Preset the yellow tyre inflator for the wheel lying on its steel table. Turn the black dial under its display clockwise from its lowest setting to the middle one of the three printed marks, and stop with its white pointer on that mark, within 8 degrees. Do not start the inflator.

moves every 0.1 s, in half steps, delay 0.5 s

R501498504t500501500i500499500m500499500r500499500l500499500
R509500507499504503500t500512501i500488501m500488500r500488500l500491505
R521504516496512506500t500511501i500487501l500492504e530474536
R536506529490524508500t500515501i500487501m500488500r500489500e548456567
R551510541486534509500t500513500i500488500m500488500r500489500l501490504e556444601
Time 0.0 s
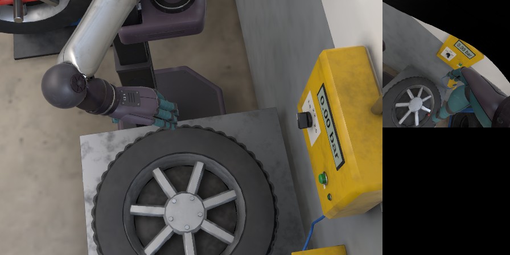C569 R473743351500600500599500514096t515488623i521606624m504606625r487607622l472604602e473709425

R563512549484542508500t500513500i500489500m500488500r500488500l500488502
R569516554483546506500t500505500i500492500m500489500r500489500l500494501
R571520555482546502500t500505500i500496500m500495500r500495500l500497500
R573522554482546496500t500504500m500499500r500497500l500499500
R574524551481544490500t501518498i500492499m500497499
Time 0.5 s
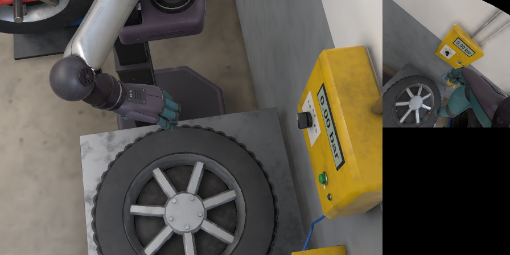C569 R476744353497600498600503507075t515502624i521591626m504593625r488594622l473594608e477705429

R574524550482544481500t500504500i500497500l500498500
R572526546482540475500t500497500i500501500m500499500
R569526543483536470500
R565528538485530465500
R562528535485526461500
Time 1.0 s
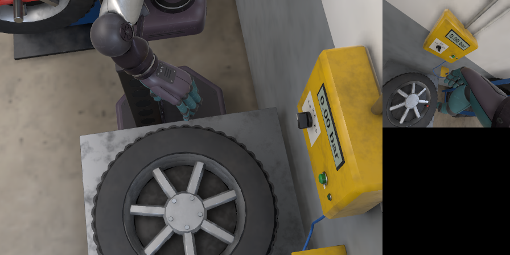C569 R490748362493599488597504475052t515514624i521580626m504582625r488582622l473584610e485695454

R557528528488522455500
R552528526489520453500
R548528521491516452500
R545530518491512452500
R541530513493510452500
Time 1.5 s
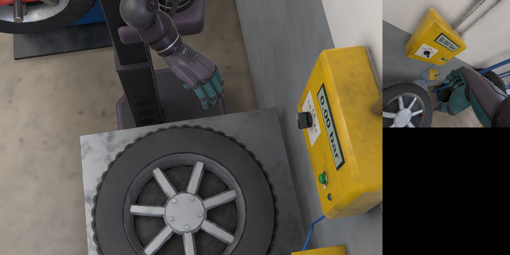C569 R504753370506597477586483452051t515514624i521580625m504580625r488581622l473583609e483693477

R538530510492508450500
R537530508494506449500
R536530504494504449500
R532532501496502448500
R532532499496500448500
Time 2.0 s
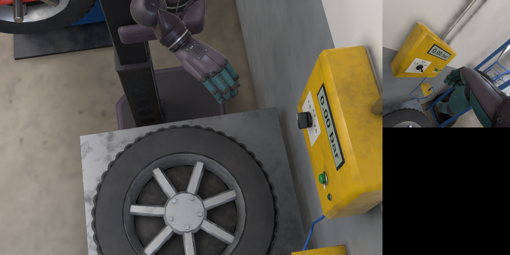C569 R515758374533589468570454445051t515514624i521580625m504580625r488581622l473583609e481694485

R531534497496498448500
R532534495496496448500
R531536493497494450500e530522357
R531540491497490450500e529534347
R530542489498488449500e520548339
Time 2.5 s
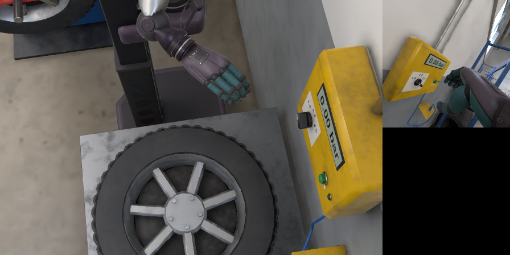C569 R524764375563569463546430446051t515514624i521580625m504580625r488581622l473583609e483693474

R532546488498486449500e516562336
R535550485499484451500e514578337
R541556483497482452500
R541556483497482458500
R539552484499486468500e510586390
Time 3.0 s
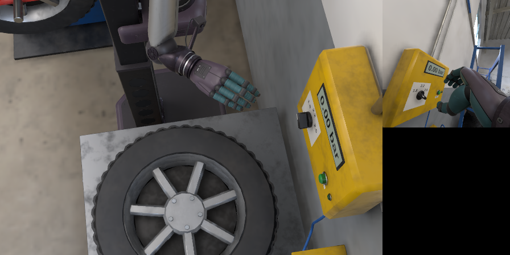C569 R532770374583543466522417449051t515514624i521580625m504580625r488581622l473583609e489698447

R527538488499490479500e501562427
R517522494e496536459
R506510500
hold
hold
